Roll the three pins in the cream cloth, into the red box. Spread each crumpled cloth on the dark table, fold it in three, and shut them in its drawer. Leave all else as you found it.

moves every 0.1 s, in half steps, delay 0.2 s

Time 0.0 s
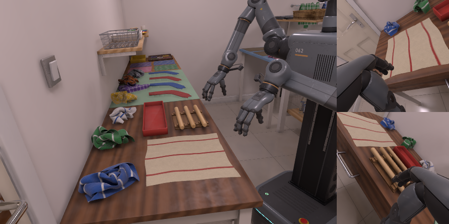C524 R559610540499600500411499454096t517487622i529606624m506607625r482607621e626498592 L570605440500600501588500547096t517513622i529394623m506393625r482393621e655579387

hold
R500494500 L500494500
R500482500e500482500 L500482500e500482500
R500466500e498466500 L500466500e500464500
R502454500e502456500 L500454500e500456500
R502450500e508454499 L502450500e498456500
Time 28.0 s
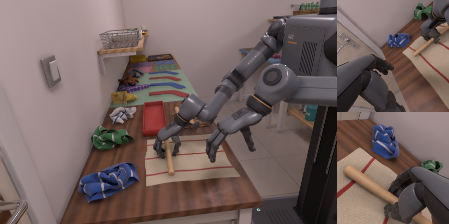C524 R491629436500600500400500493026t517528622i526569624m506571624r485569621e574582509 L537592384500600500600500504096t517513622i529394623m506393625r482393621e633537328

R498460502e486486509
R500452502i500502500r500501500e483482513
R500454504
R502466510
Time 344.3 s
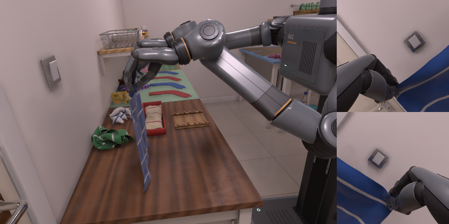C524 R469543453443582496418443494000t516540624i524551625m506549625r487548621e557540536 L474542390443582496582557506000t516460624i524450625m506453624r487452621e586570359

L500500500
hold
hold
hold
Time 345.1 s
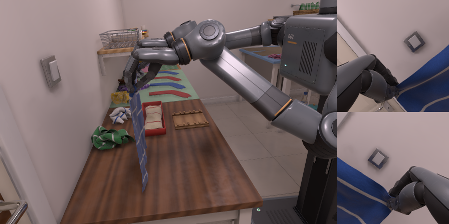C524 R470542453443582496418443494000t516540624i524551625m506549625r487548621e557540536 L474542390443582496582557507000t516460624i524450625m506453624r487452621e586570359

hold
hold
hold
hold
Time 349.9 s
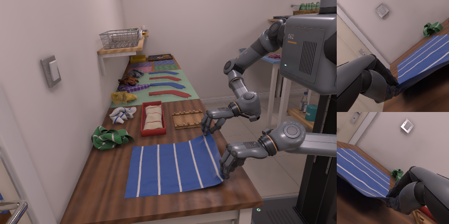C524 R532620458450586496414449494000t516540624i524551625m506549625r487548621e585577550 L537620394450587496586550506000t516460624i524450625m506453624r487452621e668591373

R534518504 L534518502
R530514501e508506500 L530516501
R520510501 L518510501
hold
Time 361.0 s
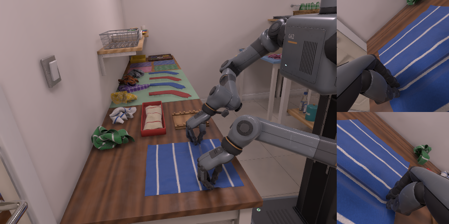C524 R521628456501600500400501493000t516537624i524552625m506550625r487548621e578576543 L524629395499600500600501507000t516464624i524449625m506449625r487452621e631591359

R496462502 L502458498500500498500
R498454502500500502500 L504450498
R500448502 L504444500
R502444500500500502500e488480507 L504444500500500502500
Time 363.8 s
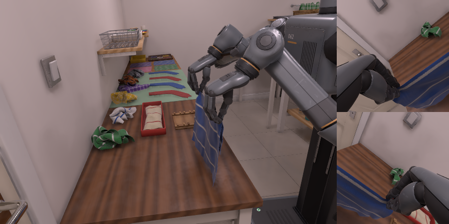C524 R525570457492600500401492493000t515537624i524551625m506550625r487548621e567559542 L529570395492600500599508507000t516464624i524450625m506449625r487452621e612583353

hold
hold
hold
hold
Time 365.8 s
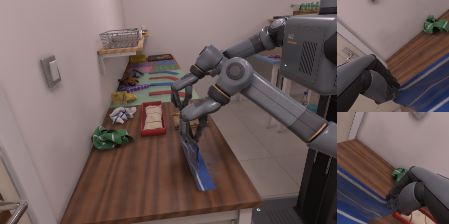C524 R507586455491600500401491493000t515537624i524551625m506550625r487548621e567562541 L511586393492600499599508507000t516464624i524450625m506449625r487452621e609584355

R472530499 L472528497
R472528499e498500494 L472526497
R474526499e496498494 L472526497
R474524499 L474526497
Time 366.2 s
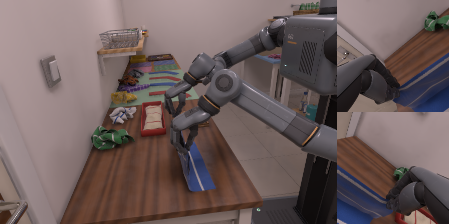C524 R500594455492600500401492493000t515537624i524551625m506550625r487548621e567563539 L504594393492600499599508507000t516464624i524450625m506449625r487452621e607584357

R476524499 L478524499
R480520499 L480520499
R484516499 L482516497
R490510500 L490508500
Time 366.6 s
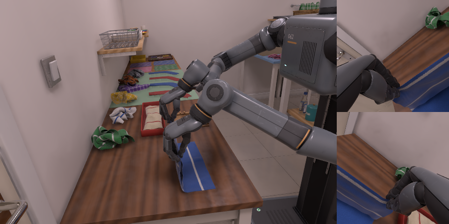C524 R494599454492600499401491493000t515537624i524551625m506550625r487548621e566563537 L498599392492600500599508507000t516464624i524450625m506449625r487452621e605584359

L498502500
hold
hold
hold
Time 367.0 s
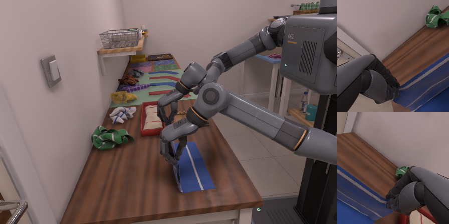C524 R492601454491600499401491493000t515537624i524551625m506550625r487548621e566564536 L496601392491600500599509507000t516464624i524450625m506449625r487452621e603584359

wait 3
R508504500500498502500 L508506500500500502500
R516510501500498504500 L518512501500500504500
R522516503500500506500 L524518503500500506500
R522518503500500506500 L524518503500500506500
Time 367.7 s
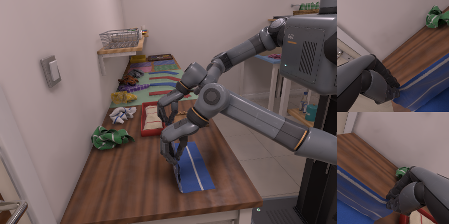C524 R493601454491600499401491493000t515537624i524551625m506550625r487548621e566564536 L497601392491600499599509507000t516464624i524450625m506449625r487452621e604585359

R524522501500500506500 L526520503500500506500
R524522501500500508500 L528522503498500508500
R526524501500500510500 L530526501498500510500
R528524503500500510500 L530526501500500510500
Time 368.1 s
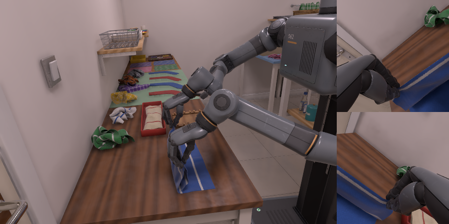C524 R497605454486599499401486493000t515537624i524551625m506550625r487548621e569567539 L502605393486599499599514507000t516464624i524450625m506449625r487452621e612587359

R530526503500500510500 L530526503500500510500
R528528501499500512500e519514513 L530526503499500512500
R528528501497500512500 L530528503499500512500
R528528501499500512500 L530530501499502512500
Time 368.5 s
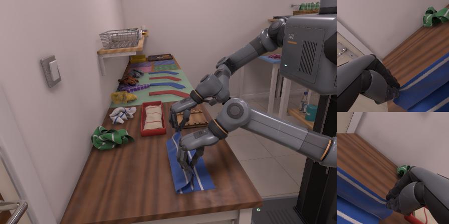C524 R502610455480598499402480493000t515537624i524551625m506550625r487548621e574572541 L507610393480598498598520507000t516464624i524450625m506449625r487452621e622590359

R528528503499500512500 L530528503499502512500
R526528501499500512500 L530528503499500512500
R526528503499500512500 L530526503499500512500
R524524503500500510500 L528524501499500512500
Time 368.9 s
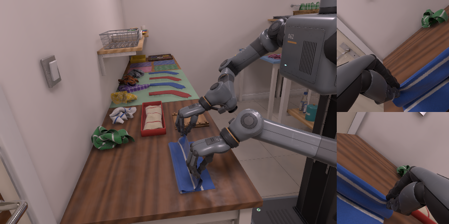C524 R508616455470595498405470493000t515537624i524551625m506550625r487548621e578575543 L514617394470595497595530506000t516464624i524450625m506449625r487452621e634592360

R524524501500500510500 L524522501500500510500
R522522501498500508500 L522522501500500508500
R520520501498498508500 L520520501500500508500e535502514
R516516503500498506500 L518518501500500508500e531502513
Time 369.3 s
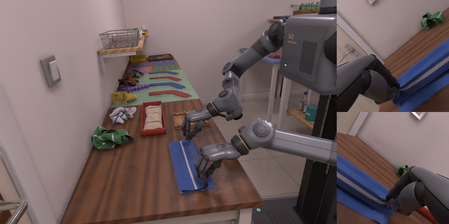C524 R513622456462592498408462493000t515538624i524551625m506550625r487548621e583579544 L520622394462593497592538506000t516464624i524450625m506449625r487452621e644594364

R510508502500500504500 L512510501e520500509
R504504500 Le506500504
hold
hold
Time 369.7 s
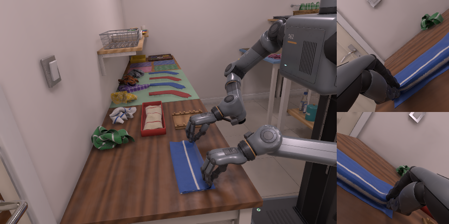C524 R517625456458591497410458493000t515538624i524551625m506550625r487548621e586581545 L524625394458591496590542506000t516464624i524450625m506449625r487452621e650594367

L500500500
R502498500t505528488i499483493m500494496r500501500 L502500500t504471488i499516493m500508496r500499500
R506496500t503514494i500498499m500504499r499508501 L508496500502498500500t503483493i500503498m500500498r499492501
R512494503500502498500t502492499i501515500m500514500r498519501 L512494501t501503498i501487501m500487499r498482501
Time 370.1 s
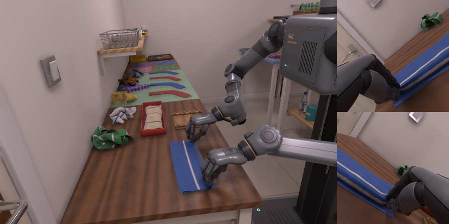C524 R517625456458591497410458493000t515538624i524551625m506550625r487548621e586581545 L524625394458591497590542506000t516464624i524450625m506449625r487452621e650594367

R518492503t502479500i502525500m500526502r498527500e500496504 L516492501500500498500t501514500i502481500m500482500r498480500
R520492501500500498500t501475500i502525498m500519500r498520499 L520492501500500496500t500517500i502482500m500485499
R520492501500500496500t500484500i501515498m500514499r499511499 L522492503t500512500i501489499m500490500r499492500
R520492501500500496500t500494500i500505499m500506499r500504499 L520492503500500496500t500504500m500496500
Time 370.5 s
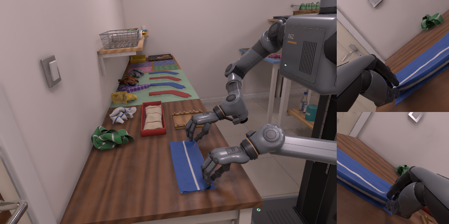C524 R518624456458591497409458494006t516536623i524558626m506559624r486561622e586580546 L526625394458591497590542507004t517463623i524443625m506442624r486440622e652594367

R518488501500500496500r500502500 L518490501500500494500r500498500
R514486501500500494500 L516486501500500494500
R510484500502500494500 L512484501500500494500
R510480500502500494500 L510482500500500494500
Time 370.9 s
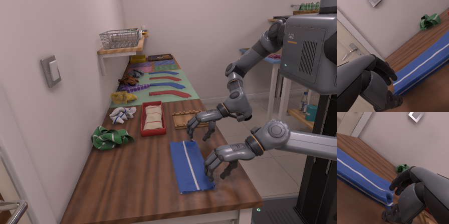C524 R523622456461592497408461494046t517515624i526578624m506578624r485577621e587580547 L531622395461592497592539507033t517478623i526428624m506429624r485429621e655592365

R508478500500500492500 L508480500500500494500
R506480500500500492500 L506478500500500492500e487492479
R504480500500500494500 L504480500500500492500e483492479
R502484500500500496500 L502484500500500494500e487494485
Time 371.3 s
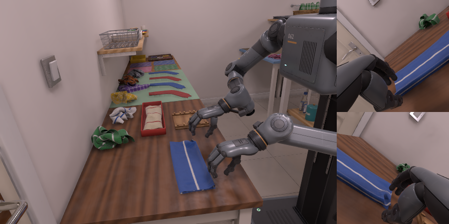C524 R526618456466594498406466493046t517515624i526578624m506578624r485578621e587580548 L533619395465594498593535507033t517478624i526428624m506429624r485428621e655590362

R500492500
hold
hold
R521496513t500502500m500499500r500499500
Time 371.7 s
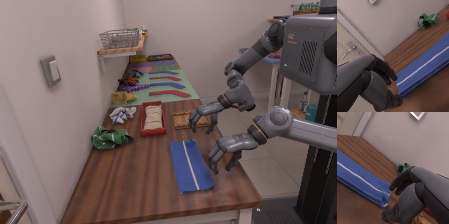C524 R526615457469595498405469493046t517515624i526578624m506578624r485578621e586579548 L534615395469595498595531507033t517478624i526428624m506429624r485428621e652589359

R543494524500500504500t500503499m500499500r500498500e523494531
R557494533500500508500t501511499i500495500m500497500e530492539
R562494537500500510500t500501500i500500501m500500501e538492542
R566496539500500510500t500509499i500495500m500497500e546492542
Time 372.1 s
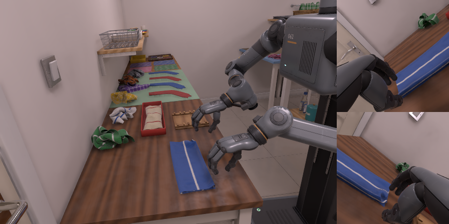C524 R531615459468595498406468493044t517517623i526578624m506577624r485577621e588578551 L533616395469595498595531507033t517478624i526428624m506429624r485428621e652589359

R568498539499500512500t500496500i500499500m500499500e548488542
R570500541499500514500e550486544
R574504543499500518500t500495501e554484542
R578514548499500520500e558480543
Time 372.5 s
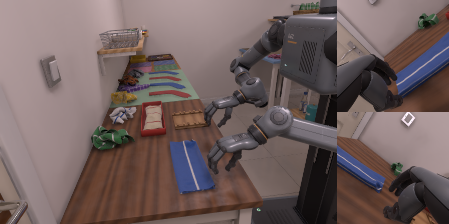C524 R545613467460592497409460493034t517524623i526574624m506575625r485576621e598576560 L534615395469595498595531507033t517478624i526428624m506429624r485428621e652589359

R582526550497500524500e558478539
R578542548497500526500e553486526
R566556543499500526500e542498512
R543562530499500526500e524514495
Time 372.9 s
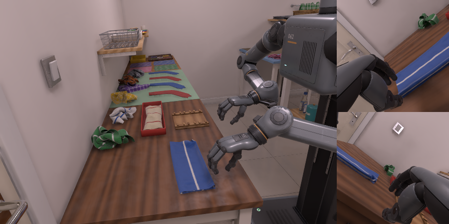C524 R561616477446584496416446494040t517519624i526574624m506575625r485576621e610572569 L534616395469595498595531507033t517478624i526428624m506429624r485428621e652589359

R519564517499500526500
R504568508499500526500
R498572504499500524500
R496572502497500520500
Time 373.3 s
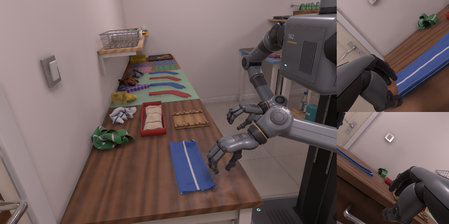C524 R570628484430571495429430495040t517519624i526574624m506575625r485576621e616574569 L534615395469595498595531507033t517478624i526428624m506429624r485428621e652589359

R496562502499500516500
R498538500500500510500
R498512500
hold
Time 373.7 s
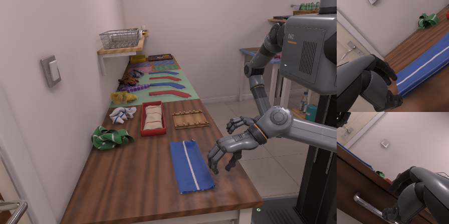C524 R569642485419559494441419496040t517519624i526574624m506575625r485576621e617584561 L534615395469595498595531507033t517478624i526428624m506429624r485428621e652589359

hold
R500500500t500503500i500498500m500497500r500497500
R498504498i500499500m500499500r500495500
R494508498t500511498i500495499m500497499
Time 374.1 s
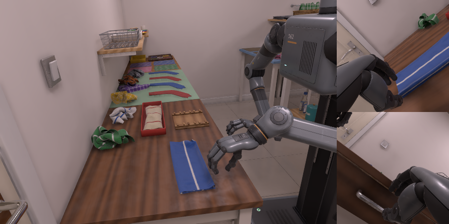C524 R569644485418558494443418496040t517519624i526574624m506575625r485576621e617585560 L534615395469595498595531507033t517478624i526428624m506429624r485428621e652589359

R492508498t500503500i500497500m500497500r500497500
R492508500t500507499i500497500m500497500
R492508500t500497501i500501501m500500501
R492508498i500500501m500499500
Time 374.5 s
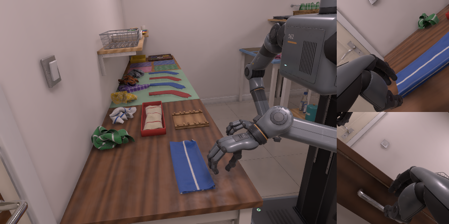C524 R568645485419558494442418496029t517526623i526571624m506572624r485571621e617585559 L534615395469595498595531507033t517478624i526428624m506429624r485428621e652589359

R492508498
R492508498i500499500
R492506498e490502494
R492506498
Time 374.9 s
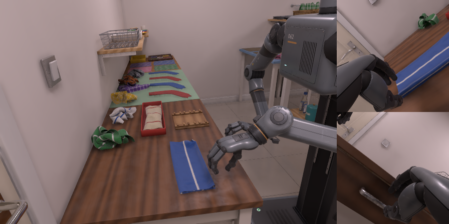C524 R566647484419558494442418496030t517524624i526571625m506570625r485570621e617586558 L534615395469595498595531507033t517478624i526428624m506429624r485428621e652589359

R492508500
R492508500
R492506498
R490506498
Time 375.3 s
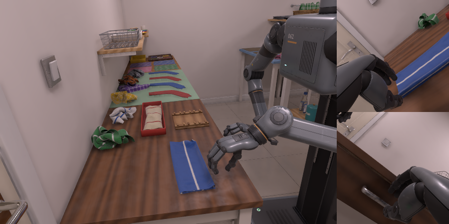C524 R564648484419558494442418496030t517524624i526570625m506570624r485570621e615587557 L534616395469595498595531507033t517478624i526428624m506429624r485428621e652589359

R490508498
R492508498
R492506498
R490506500
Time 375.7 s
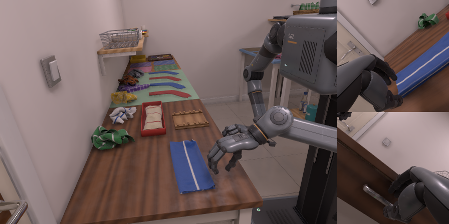C524 R563650484418558494443418496030t517524624i526570625m506570624r485570621e614587556 L534615395469595498595531507033t517478624i526428624m506429624r485428621e652589359

R490506500
R492508500
R492506500
R490506498
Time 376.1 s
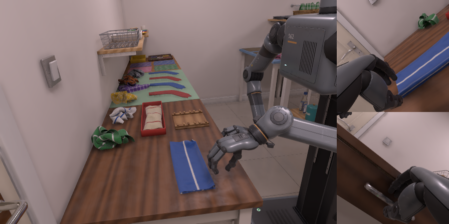C524 R560651483419558494442418496030t517524624i526570625m506570624r485570621e614588555 L534615395469595498595531507033t517478624i526428624m506429624r485428621e652589359

R490506498
R492506500
hold
R500500500
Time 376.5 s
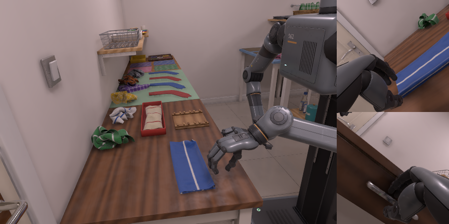C524 R558653483418558494443418496030t517524624i526570625m506570624r485570621e613589554 L534615395469595498595531507033t517478624i526428624m506429624r485428621e652589359

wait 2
Rt500506500i499494500m500495500r500495500
hold
Rt500506500i499494500m500495500r500495500
Rt500505500i499494500m500495500r500495500
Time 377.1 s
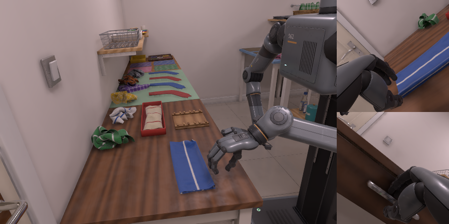C524 R558653483419558494442418496030t517524624i526570625m506570624r485570621e613589554 L534615395469595498595531507033t517478624i526428624m506429624r485428621e652589359

Rt500505500i499494500m500495500r500495500
Rt500505500i499493500m500495500r500495500
Rt500505500i499493500m500495500r500495500
Rt500501499i499493499m500495500r500495500
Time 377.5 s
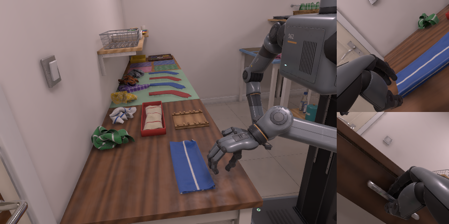C524 R558653483419558494442418496013t517532624i525560625m506562625r486562621e613589554 L534615395469595498595531507033t517478624i526428624m506429624r485428621e652589359

Rt500500499m500495500r500494500
Rm500495500r501494500
Rt500506499i500497499m500499499r501493500
Rt502519494i499491496m500497498r500497499
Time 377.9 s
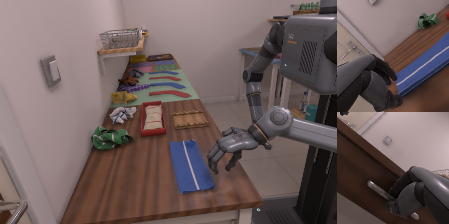C524 R558653483419558494442418496004t517534624i524553625m506555625r487556621e613589554 L534615395469595498595531507033t517478624i526428624m506429624r485428621e652589359

Rt504530488i499484493m500495497r500494497
Rt504532484i499482491m500493496r501493497
Rt504530485
Rt504529486i499482491r501494497
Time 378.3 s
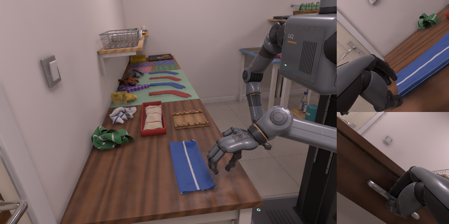C524 R558654483419558494442418496000t517537623i524551624m506552623r487553622e613589554 L534616395469595498595531507033t517478624i526428624m506429624r485428621e652589359

Rm500496498r501493497
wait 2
R508492500
R514492501
R522492501
R528492501
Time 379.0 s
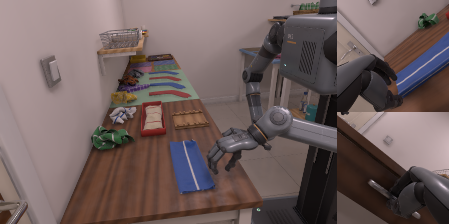C524 R557654483419558494442419496000t516539622i524550624m506550622r487551622e613589553 L533616395469595498595531507033t517478624i526428624m506429624r485428621e652589359

R532492501
R534492502
R532492501
R532492501
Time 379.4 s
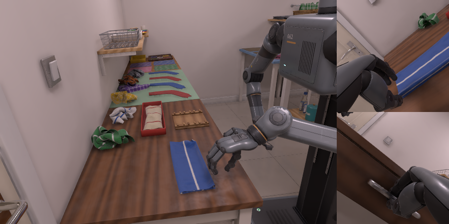C524 R560654483419558494442418496000t516539622i524550624m506550622r487551622e614589554 L533616395469595498595531507033t517478624i526428624m506429624r485428621e652589359

R528492501
hold
hold
hold
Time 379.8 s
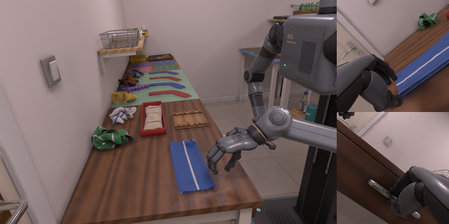C524 R563654483419558494442418496000t516539622i524550624m506550622r487551622e616589554 L533616395469595498595531507033t517478624i526428624m506429624r485428621e652589359

R518492501
R526492501
R536492502
R546492502
R552492502
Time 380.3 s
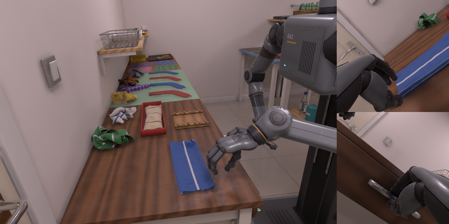C524 R565654483419558494442418496000t516539622i524550624m506550622r487551622e616589554 L533616395469595498595531507033t517478624i526428624m506429624r485428621e652589359

R556492503
R556492503
R556492503
R554492502
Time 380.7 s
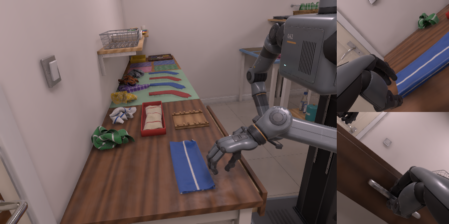C524 R572654484419558494442418496000t516539622i524551624m506550622r487551622e620589555 L533616395469595498595531507033t517478624i526428624m506429624r485428621e652589359

R554490502
R556490503
R556492503
R556490503
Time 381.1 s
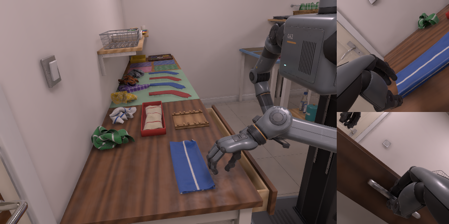C524 R580654485419558494442418496000t516539622i524550624m506550622r487551622e624590555 L533616395469595498595531507033t517478624i526428624m506429624r485428621e652589359

R556490503
R556490503
R554490502
R556490503
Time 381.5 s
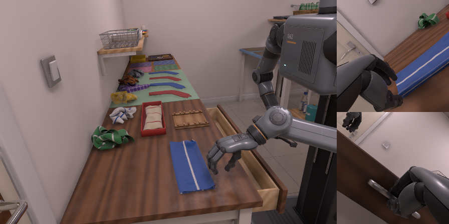C524 R589654485419558494442418495000t516539622i524550624m506550622r487551622e628590555 L533616395469595498595531507033t517478624i526428624m506429624r485428621e652589359

R554490502
R544490500e544496504
Re566488507
Re578482506
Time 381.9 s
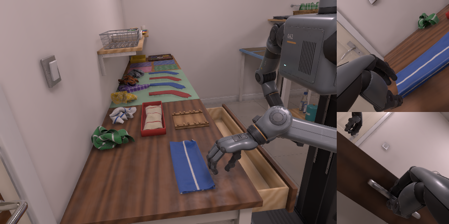C524 R596654486419558494442418495000t516539622i524550624m506550622r487551622e632590554 L533616395469595498595531507033t517478624i526428624m506429624r485428621e652589359

Re582480502
Re582480496
Re583478490
Re581476484
